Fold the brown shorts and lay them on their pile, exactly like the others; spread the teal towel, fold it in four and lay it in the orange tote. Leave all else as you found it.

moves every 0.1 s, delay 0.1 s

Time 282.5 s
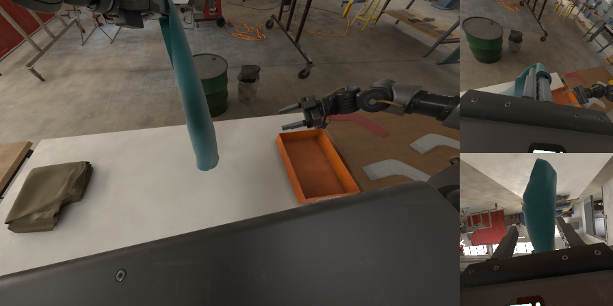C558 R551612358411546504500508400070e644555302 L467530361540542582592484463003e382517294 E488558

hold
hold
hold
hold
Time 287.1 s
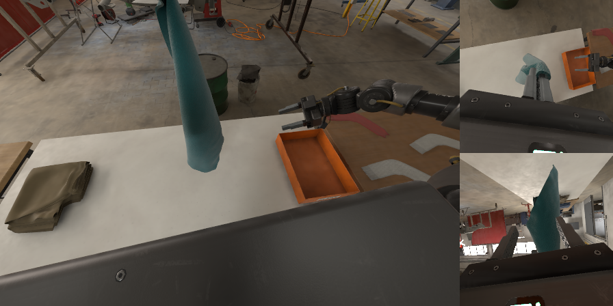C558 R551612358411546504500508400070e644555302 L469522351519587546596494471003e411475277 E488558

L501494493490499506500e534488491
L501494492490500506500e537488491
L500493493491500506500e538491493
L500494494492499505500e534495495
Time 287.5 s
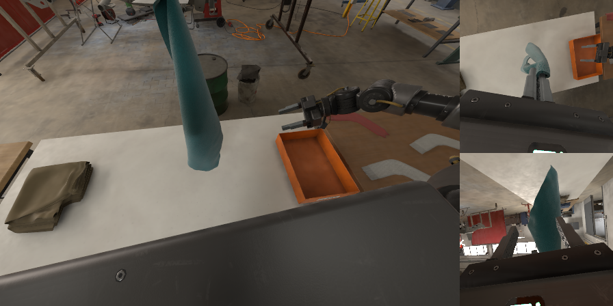C558 R551612358411546504500508400070e644555302 L469519348512594533596498472003e425470273 E488558

L501496495494499503500e526496496
L500497497
hold
hold
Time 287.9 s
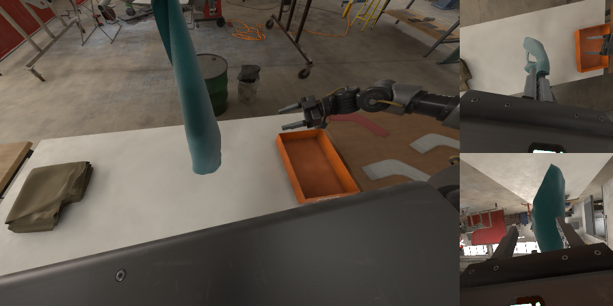C558 R551612358411546504500508400070e644555302 L470518346507597525596500472003e435468272 E488558

hold
hold
hold
hold
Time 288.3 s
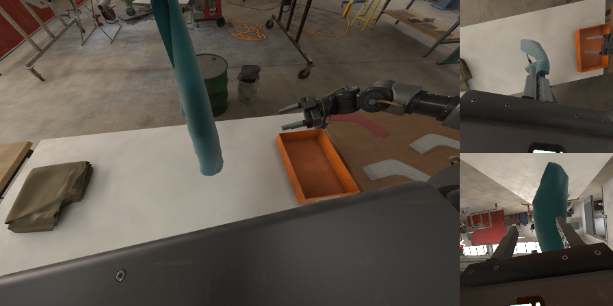C558 R551612358411546504500508400070e644555302 L469517346507597525596500472003e436468272 E488558

hold
hold
hold
hold
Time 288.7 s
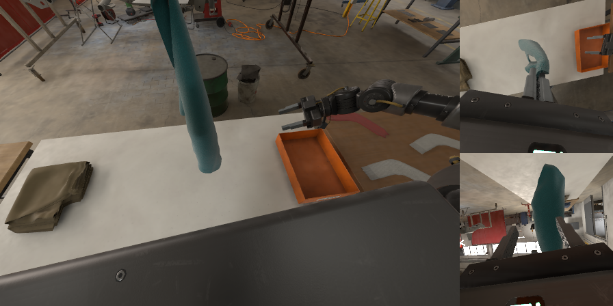C558 R551612358411546504500508400070e644555302 L469517346507597525596500472003e435468272 E488558

hold
hold
hold
hold
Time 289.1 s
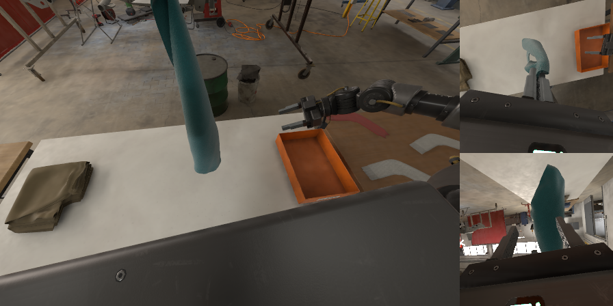C558 R551612358411546504500508400070e644555302 L469518346507597525596500472003e435468272 E488558

hold
hold
hold
hold
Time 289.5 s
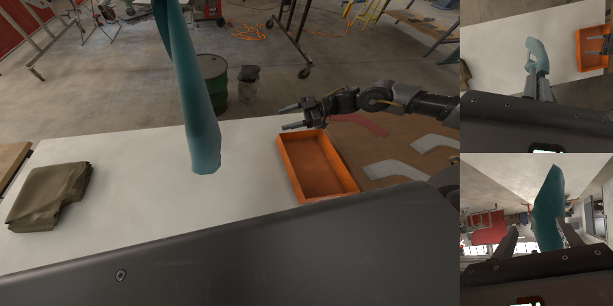C558 R551612358411546504500508400070e644555302 L469518346507597525596500472003e435468272 E488558

hold
hold
hold
hold
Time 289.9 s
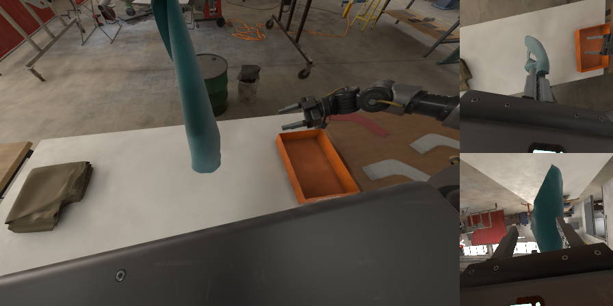C558 R551612358411546504500508400070e644555302 L469518346507597525596500472003e435468272 E488558

hold
hold
hold
hold
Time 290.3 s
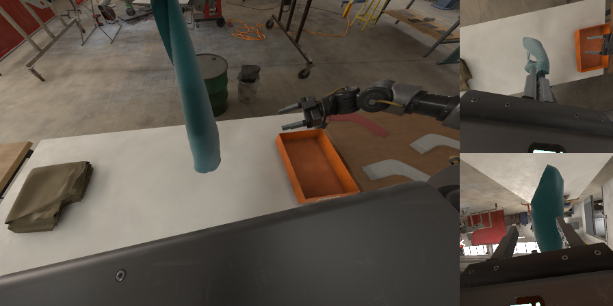C558 R551612358411546504500508400070e644555302 L469517346507597525596500472003e435468272 E488558

hold
hold
hold
hold
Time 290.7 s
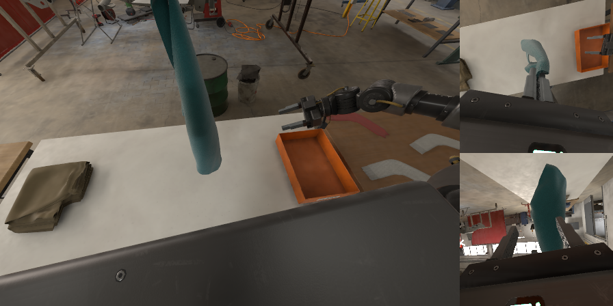C558 R551612358411546504500508400070e644555302 L469517346507597525596500472003e435468272 E488558

hold
hold
hold
hold
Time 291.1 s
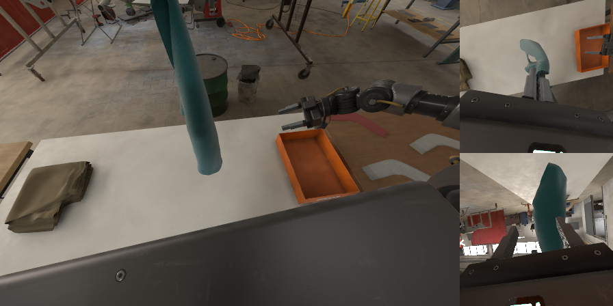C558 R551612358411546504500508400070e644555302 L469517346507597525596500472003e435468272 E488558

hold
hold
hold
hold
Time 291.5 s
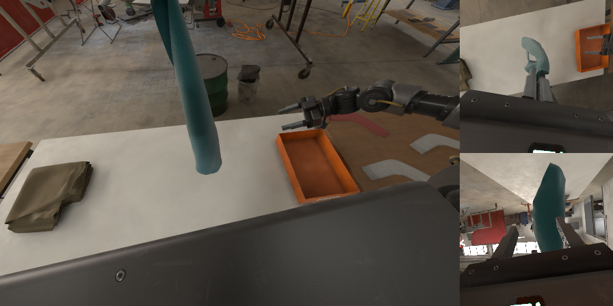C558 R551612358411546504500508400070e644555302 L469518346507597525596500472003e435468272 E488558

hold
hold
hold
hold
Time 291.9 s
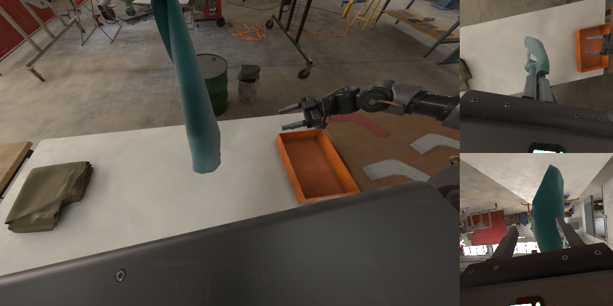C558 R551612358411546504500508400070e644555302 L469518346507597525596500472003e435468272 E488558

hold
L500500500500499500500
L500500500500496500500
L500500499499493498500
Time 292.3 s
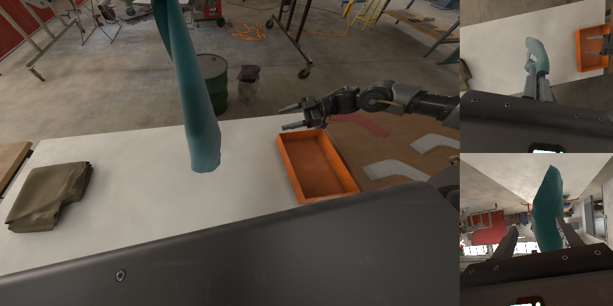C558 R551612358411546504500508400070e644555302 L469518346507597525596500473003e436468272 E488558

L500499499498488497500
L499499500498484496500e502500499
L499499500498482496500
L500499499498482495500
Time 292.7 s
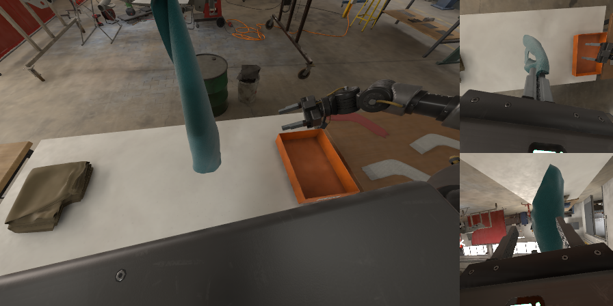C558 R551612358411546504500508400070e644555302 L470517346507597524599497484003e437468272 E488558

L500499499498481495500e500501501
L499500499498481495500
L499500499498482495500e501500499
L500499500498482495500
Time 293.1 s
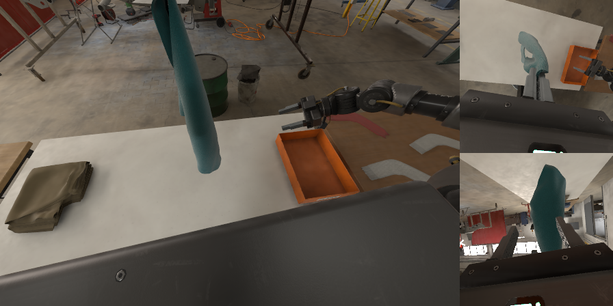C558 R551613358411546504500508400070e644555302 L469517346507597523599490509003e437468273 E488558

L500499500498482495500e502499498
L500499500498482495500
L499499499498482496500
L499499499498482495500e500499499
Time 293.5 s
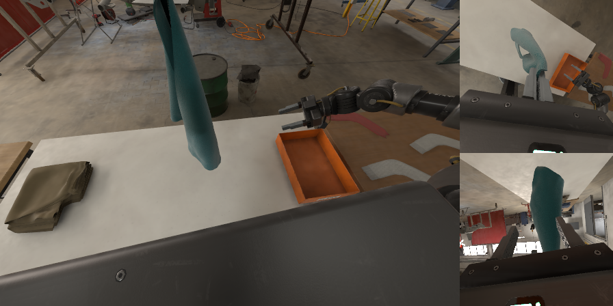C558 R551612358411546504500508400070e644555302 L469517346508597522593485534003e437468272 E488558

L500499499498482495500
L500499499498482495500
L500499500499482496500e499499500
L500499500498482496500
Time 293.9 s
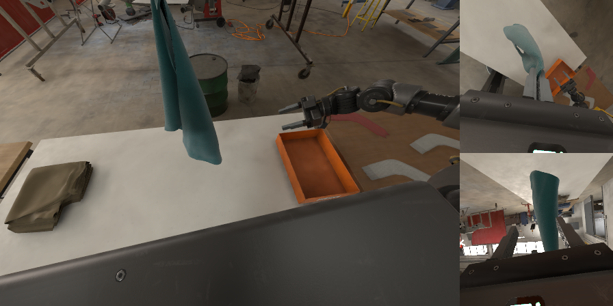C558 R551612358411546504500508400070e644555302 L469517346509597522580480556003e437468273 E488558

L499499499498482495500e499499499
L500499499498482495500
L499499500498482495500
L500499500498482495500e499500501
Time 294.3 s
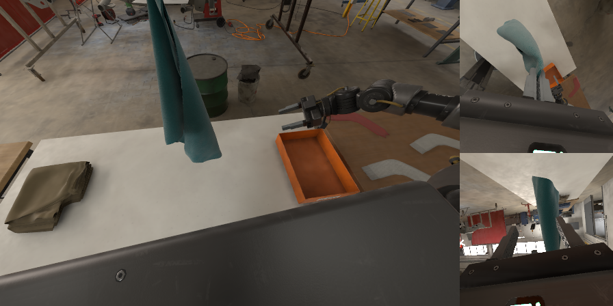C558 R551612358411546504500508400070e644555302 L469517346510597521560477577003e436468272 E488558

L500500500498482496500
L500499499498482496500e498498498
L500499499498482495500
L499499499498482495500e497500499
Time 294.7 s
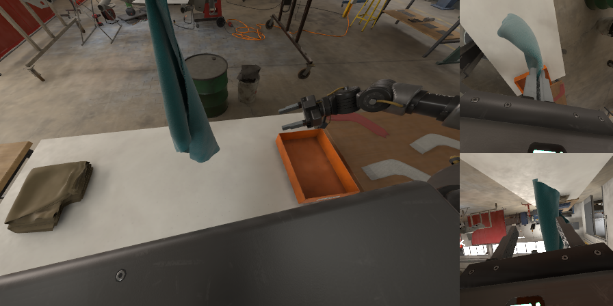C558 R551612358411546504500508400070e644555302 L470517346511597521538476590003e436469273 E488558

L499500500498482495500
L500499500498482496500e499500499
L500499500498482496500
L500499499498482495500e498499498
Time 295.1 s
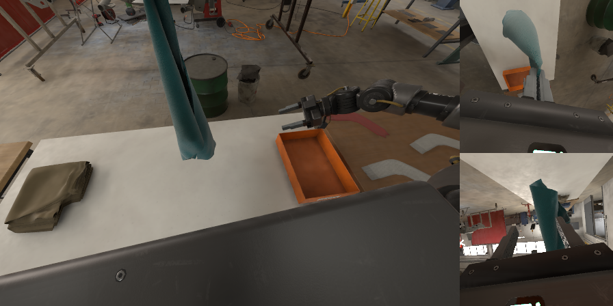C558 R551612358411546504500508400070e644555302 L469516346512597521516477596003e435469273 E488558

L500499499498482495500
L500499499498482495500e498499498
L500499500498482495500
L499499500498482495500
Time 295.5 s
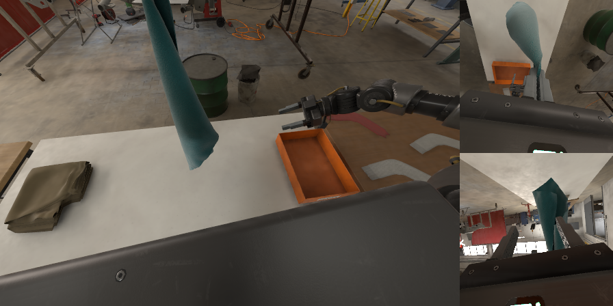C558 R551612358411546504500508400070e644555302 L470516346513597522487480597003e434469273 E488558

L499499500498482495500e497499499
L499499500498482496500
L500499499498482496500
L501499499498482495500
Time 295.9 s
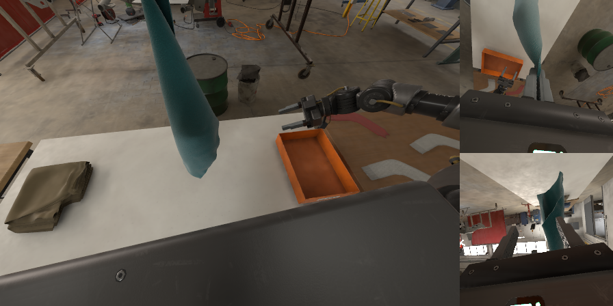C558 R551612358411546504500508400070e644555302 L469516346513597522462484591003e433469272 E488558

L500499500498486496500e498500499
L499500500499490497500
L499500500499494499500
hold
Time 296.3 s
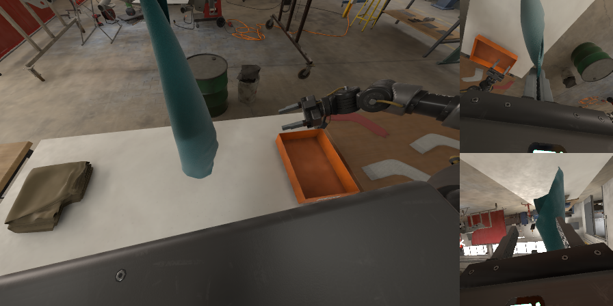C558 R551612358411546504500508400070e644555302 L469516346514596523444489582003e432469273 E488558

hold
hold
hold
hold
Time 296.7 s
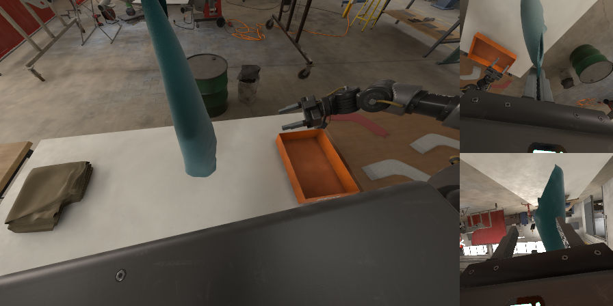C558 R551612358411546504500508400070e644555302 L469516346514596523442489581003e433469273 E488558

hold
hold
hold
hold
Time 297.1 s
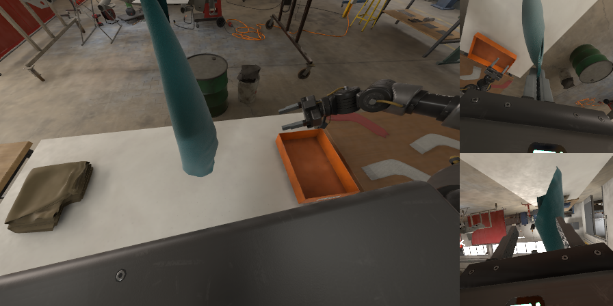C558 R551612358411546504500508400070e644555302 L469516346514596523442489581003e433469273 E488558

hold
hold
hold
hold
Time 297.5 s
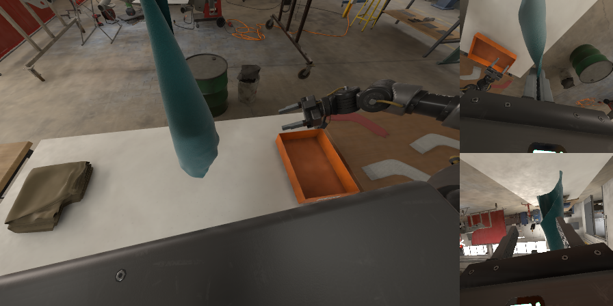C558 R551612358411546504500508400070e644555302 L469516346514596523442489581003e433469273 E488558

hold
hold
hold
hold
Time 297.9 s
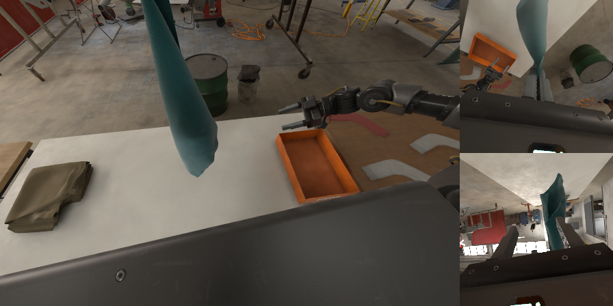C558 R551612358411546504500508400070e644555302 L469516346514596523442489581003e433469273 E488558

hold
hold
hold
hold
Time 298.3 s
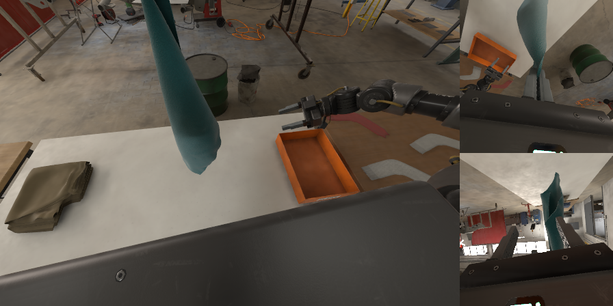C558 R551612358411546504500508400070e644555302 L469516346514596523442489581003e433469273 E488558

hold
hold
hold
hold
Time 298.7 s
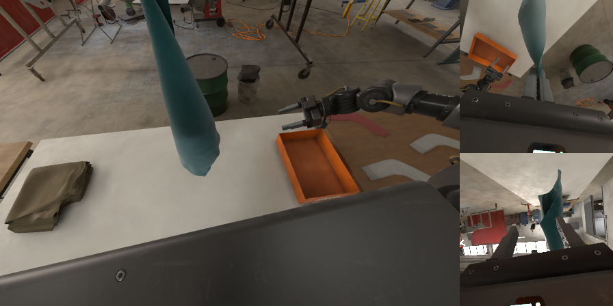C558 R551612358411546504500508400070e644555302 L469516346514596523442489581003e433469273 E488558

hold
hold
hold
hold
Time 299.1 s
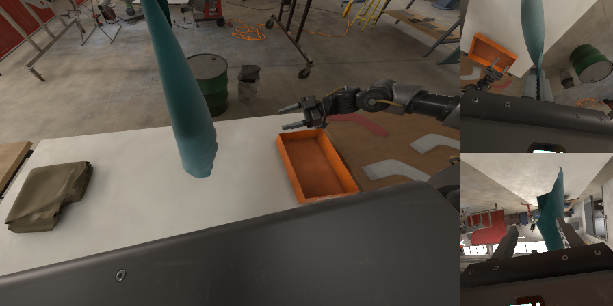C558 R551612358411546504500508400070e644555302 L469516346514596523442489581003e433469273 E488558

hold
hold
hold
hold
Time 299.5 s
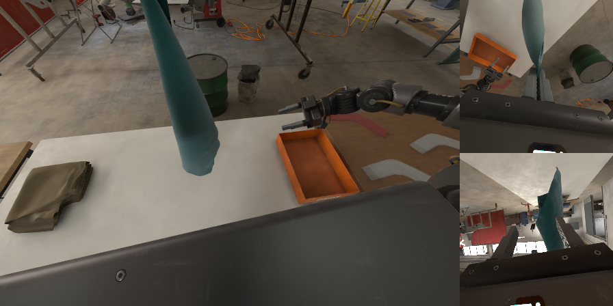C558 R551612358411546504500508400070e644555302 L469516346514596523442489581003e433469273 E488558

hold
hold
hold
hold
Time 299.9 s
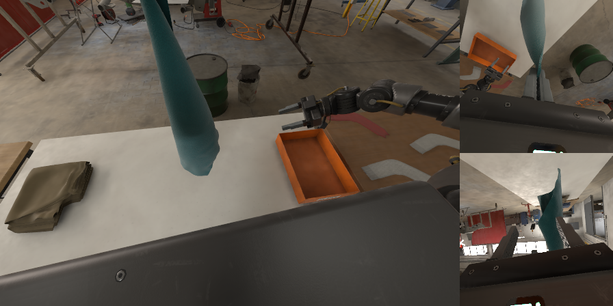C558 R551612358411546504500508400070e644555302 L469516346514596523442489581003e433469273 E488558

hold
hold
hold
hold
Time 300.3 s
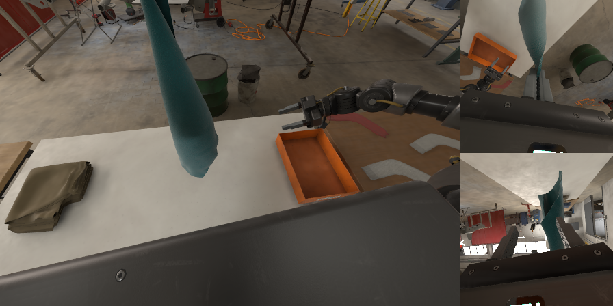C558 R551612358411546504500508400070e644555302 L469516346514596523442489581003e433469273 E488558

hold
hold
hold
hold
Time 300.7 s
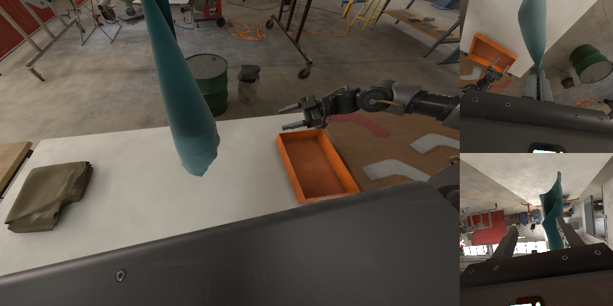C558 R551612358411546504500508400070e644555302 L469516346514596523442489581003e433469273 E488558

hold
hold
hold
hold
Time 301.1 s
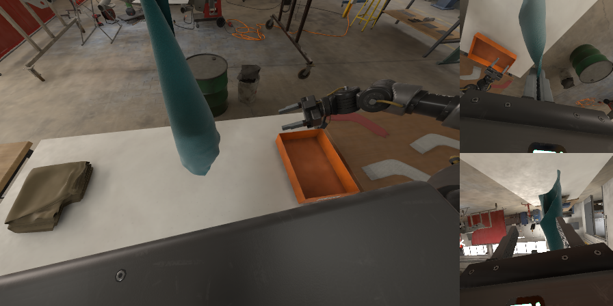C558 R551612358411546504500508400070e644555302 L469516346514596523442489581003e433469273 E488558

hold
hold
hold
hold
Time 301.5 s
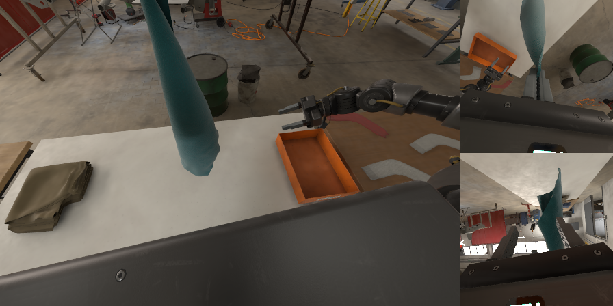C558 R551612358411546504500508400070e644555302 L469516346514596523442489581003e433469273 E488558

hold
hold
hold
hold
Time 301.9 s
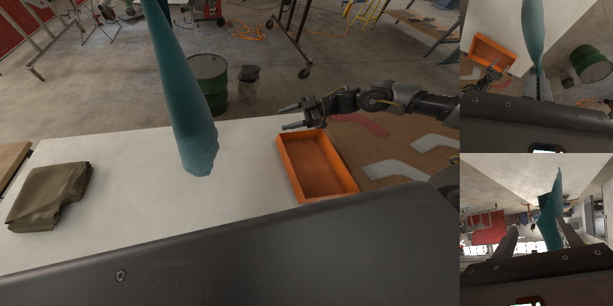C558 R551612358411546504500508400070e644555302 L469516346514596523442489581003e433469273 E488558

hold
hold
hold
hold
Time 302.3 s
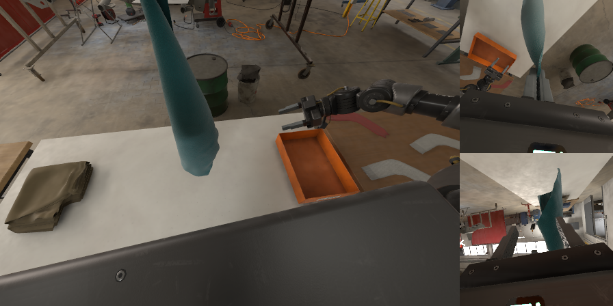C558 R551612358411546504500508400070e644555302 L469516346514596523442489581003e433469273 E488558

hold
hold
hold
hold
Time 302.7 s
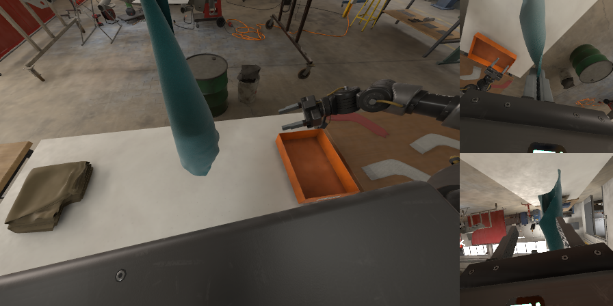C558 R551612358411546504500508400070e644555302 L469516346514596523442489581003e433469273 E488558

hold
hold
hold
hold
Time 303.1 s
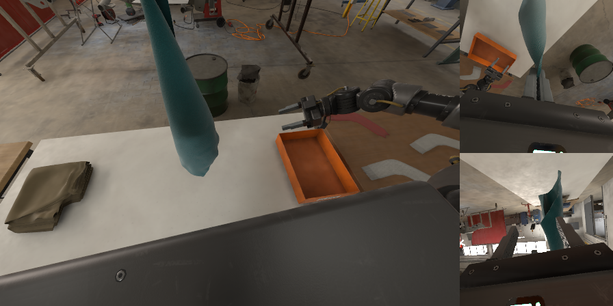C558 R551612358411546504500508400070e644555302 L469516346514596523442489581003e433469273 E488558

hold
hold
hold
hold
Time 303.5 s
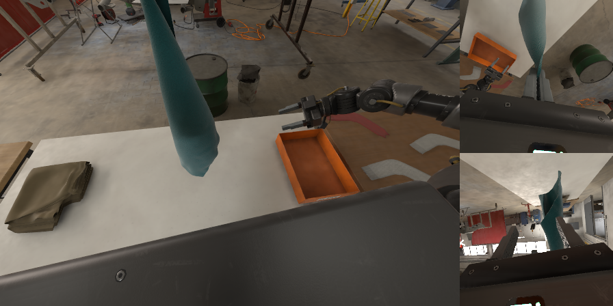C558 R551612358411546504500508400070e644555302 L469516346514596523442489581003e433469273 E488558

hold
hold
hold
hold
